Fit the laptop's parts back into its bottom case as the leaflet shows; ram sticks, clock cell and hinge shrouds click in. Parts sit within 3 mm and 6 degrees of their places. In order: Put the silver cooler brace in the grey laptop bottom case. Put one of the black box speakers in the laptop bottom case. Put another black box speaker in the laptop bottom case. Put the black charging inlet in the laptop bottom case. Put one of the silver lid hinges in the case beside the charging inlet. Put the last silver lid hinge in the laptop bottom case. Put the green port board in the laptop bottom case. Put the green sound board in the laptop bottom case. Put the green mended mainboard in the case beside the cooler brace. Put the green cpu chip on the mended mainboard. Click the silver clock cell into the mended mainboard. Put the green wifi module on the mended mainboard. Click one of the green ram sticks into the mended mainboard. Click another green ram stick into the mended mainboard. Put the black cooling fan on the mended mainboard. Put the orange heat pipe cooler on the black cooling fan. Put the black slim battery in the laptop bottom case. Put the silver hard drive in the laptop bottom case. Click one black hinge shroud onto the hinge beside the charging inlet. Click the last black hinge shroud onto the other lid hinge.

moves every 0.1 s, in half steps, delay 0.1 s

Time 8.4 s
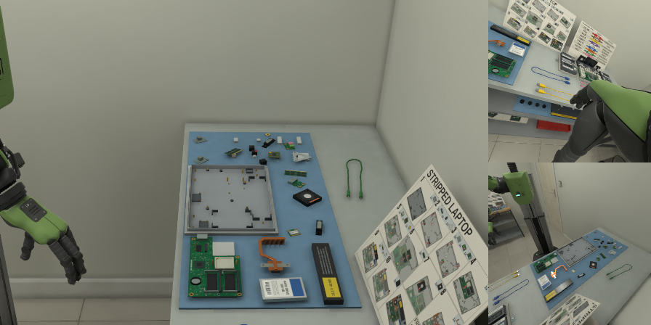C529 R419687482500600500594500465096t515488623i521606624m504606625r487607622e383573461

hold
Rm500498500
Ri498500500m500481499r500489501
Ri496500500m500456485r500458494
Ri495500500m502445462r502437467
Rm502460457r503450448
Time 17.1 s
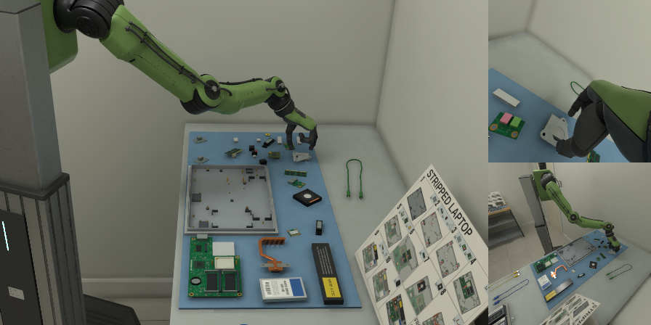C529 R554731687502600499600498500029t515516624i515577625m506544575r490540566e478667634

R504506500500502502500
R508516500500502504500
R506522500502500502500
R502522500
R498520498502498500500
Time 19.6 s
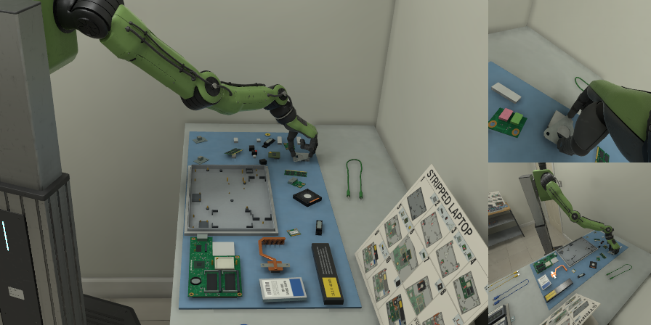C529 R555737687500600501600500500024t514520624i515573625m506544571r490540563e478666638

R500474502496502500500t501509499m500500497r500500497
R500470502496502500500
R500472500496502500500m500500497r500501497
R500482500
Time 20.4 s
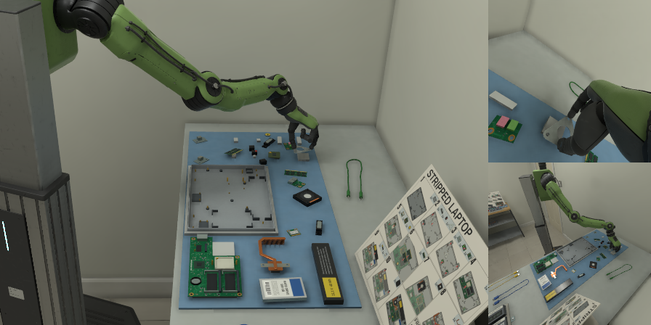C529 R556730687500600498600500498024t514519624i515573625m506544564r490542557e479666636

R480496501498498500500
R462494502496496500500
R440490501496494498500
R420486498498490498500
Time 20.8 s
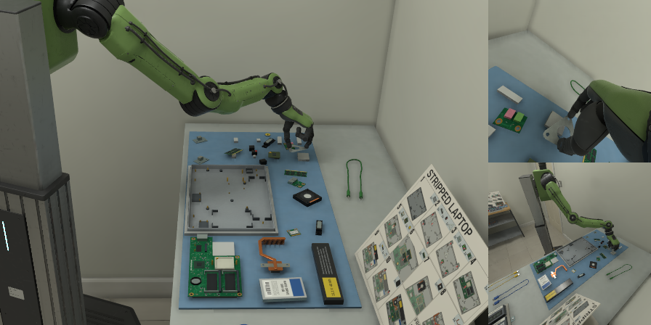C529 R548729687501600496600499501024t514519624i515573625m506545563r490542556e477670630

R404486495498488498500
R396488491500486500500
R394488489500482500500
R392488489502480500500
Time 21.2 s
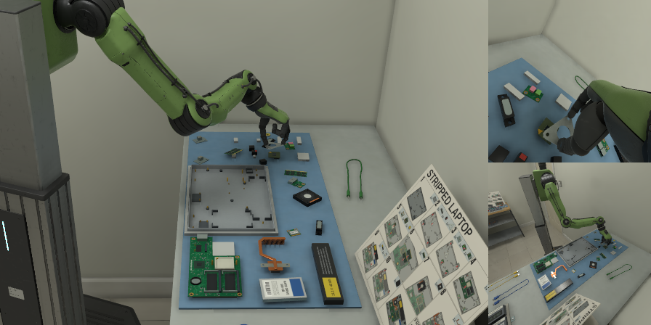C529 R530726684503600495599497510024t514519624i515573625m506545563r490542556e473675619

R393488487504478502500
R391488485506478502500
R391486483506478504500
R393484483508478504500
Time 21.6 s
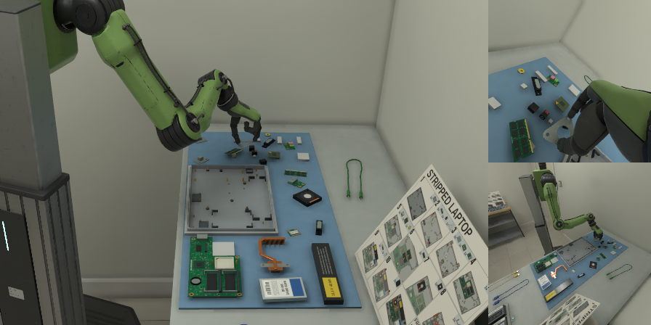C529 R505722680503600500596497527024t514519624i515573625m506545563r490542556e465678600

R397484481508478506500
R401484481508480506500
R419488484508484508500
R438492489506490506500
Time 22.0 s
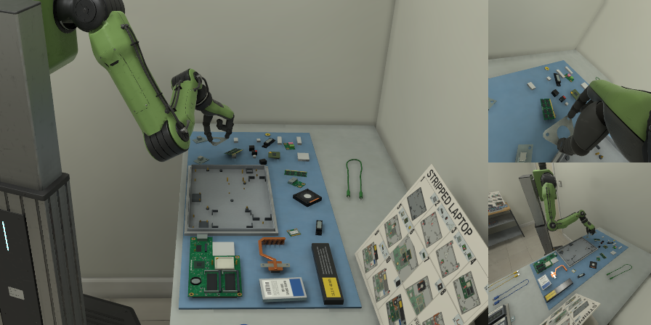C529 R486718676499600506592499540024t514519624i515573625m506545563r490542556e459678588

R466496494504494504500
R486500499
hold
hold
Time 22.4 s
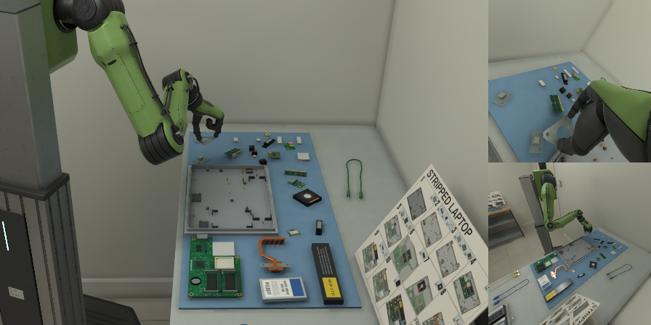C529 R482718675497600507590500543024t514519624i515573625m506545563r490542556e458678586

hold
hold
B501500496
B504500485
B508500468
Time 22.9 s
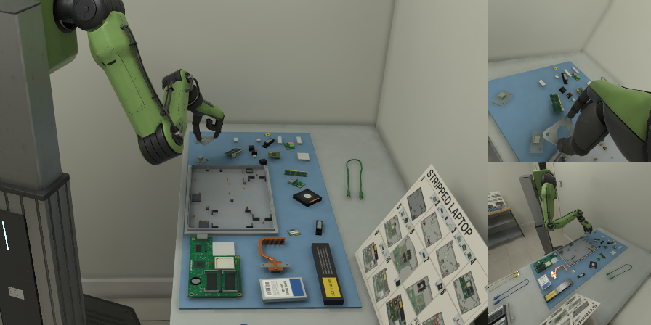C529 R483718674497600507591500541024t514519624i515573625m506545563r490542556e457678586

R502500500 B512499452
B515499440
R500500498 B517499433
R500500498 B518499429
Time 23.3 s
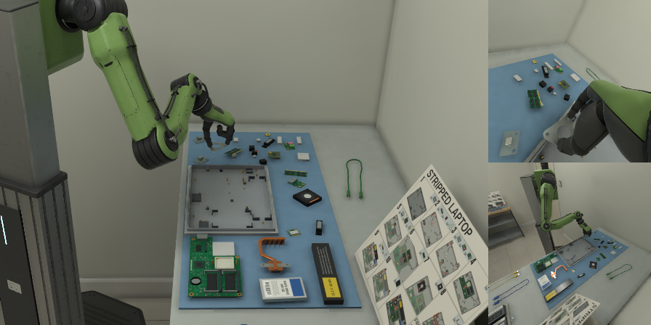C529 R493718661498600508597500526024t514519624i515573625m506545563r490542556e454678578

B518499429
B516499434
B514499444
B511499457
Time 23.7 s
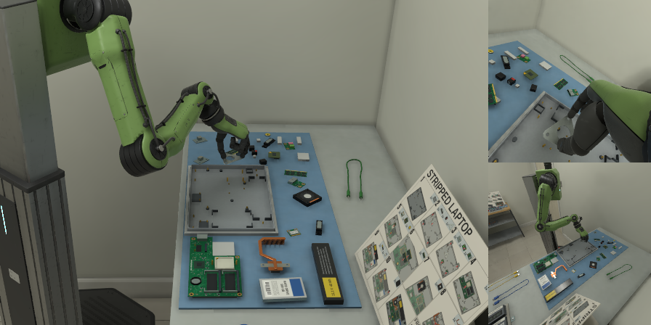C529 R503718643500600508600500507024t514519624i515573625m506545563r490542556e448678569

B507500473
R500498502 B503500489
hold
hold
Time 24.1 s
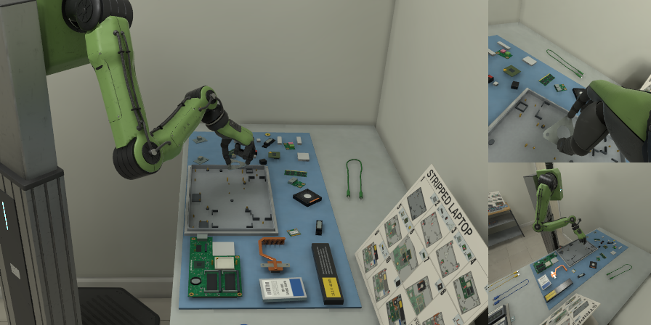C529 R505718638500600508600500502024t514519624i515573625m506545563r490542556e446678567

R500500502
hold
hold
hold
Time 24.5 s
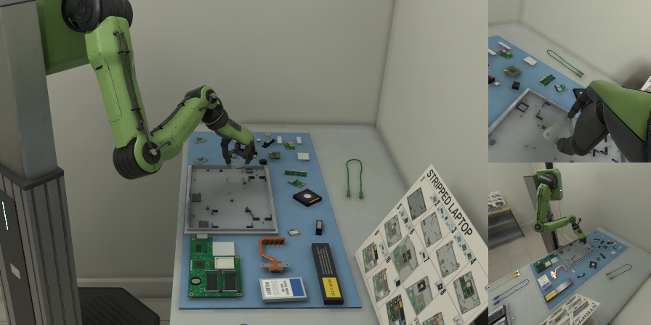C529 R505718639500600508600500502024t514519624i515573625m506545563r490542556e447678567

R500506500
R500520500e500518500
R500536500e500536500
R498546500e498546500
R500548502e498546500
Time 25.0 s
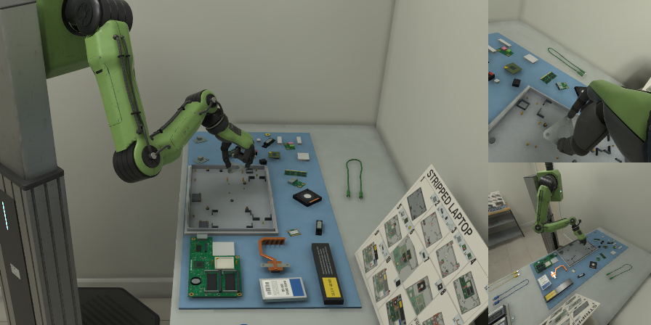C529 R505722639500600508600500502024t514519624i515573625m506545563r490542556e446682567

R498542502e500546500
R498528502e502536500
R500512500
hold
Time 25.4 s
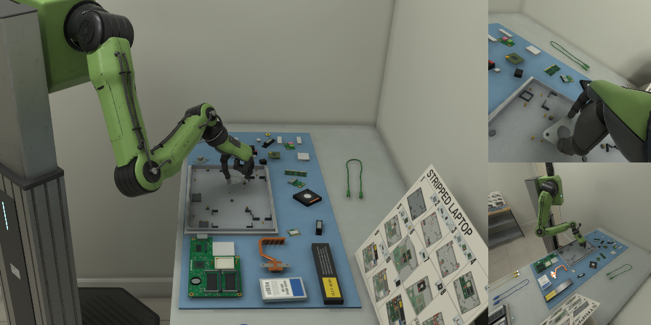C529 R505731639500600508600500502024t514519624i515573625m506545563r490542556e447691567

R500500500
hold
hold
R498508500
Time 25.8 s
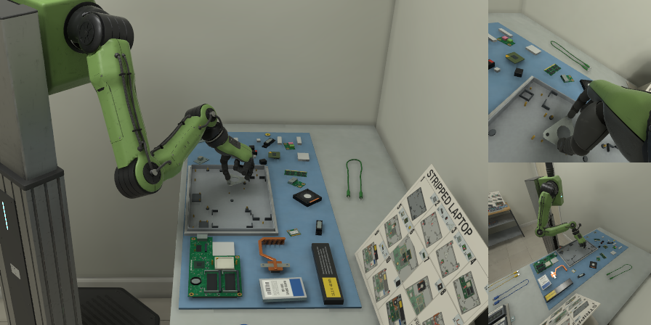C529 R505731639500600508600500502024t514519624i515573625m506545563r490542556e447691568

R498516500500498502500
R498520500
R498520500500500502500
R500518500
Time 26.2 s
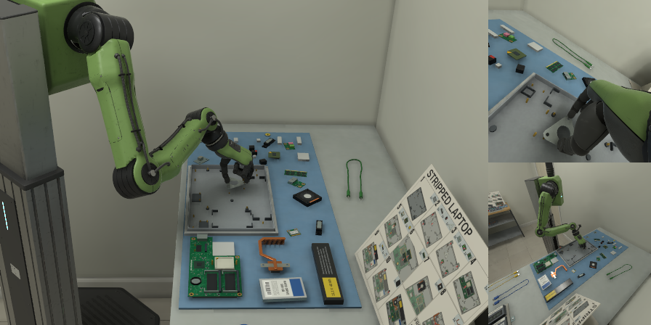C529 R504735639498600508600501503024t514519624i515573625m506545563r490542556e445692568

R500516500502500502500
R500514500
R500510500
hold
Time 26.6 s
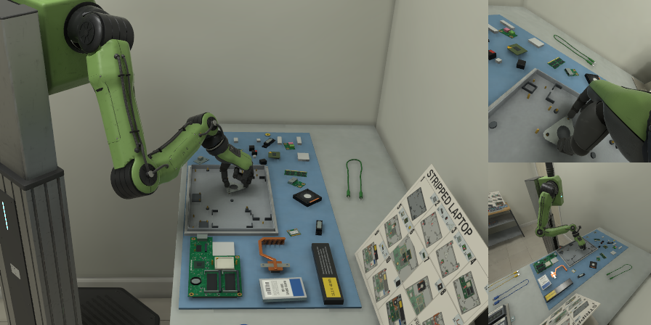C529 R504738639497600509600502503024t514519624i515573625m506545563r490542556e444692568

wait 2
Rt501508499i501493499r500501500
Rt501504500i500497500m500499504r500499504
Rt501499500i500502500m500499509r500499505
Rt501497500i500503500m500501508r500497507
Ri500503500m500500506r500499506
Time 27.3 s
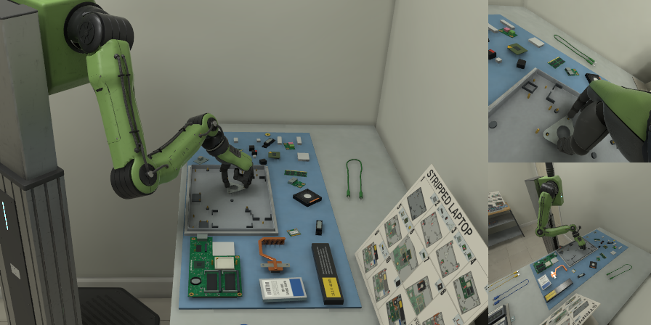C529 R505738639497600509600502503024t515520625i515574625m506543570r490541560e444692568

Rt500498500m500500503
R500496500r500500502
R498486500498500500500r500500501
R498476500496502500500
